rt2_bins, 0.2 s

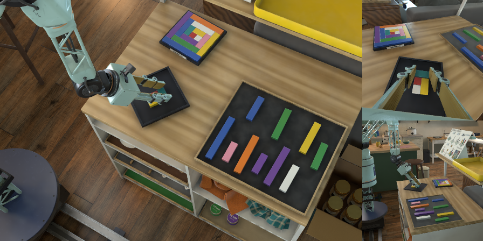R 577 -575 825, 55 -37 -74, -56 -83 0, 48. Base. Camera -67 -1173 2293, 35 29 -89, 51 -86 -8

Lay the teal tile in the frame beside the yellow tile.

0 128 128 125 128 128 128 194 128 128 128
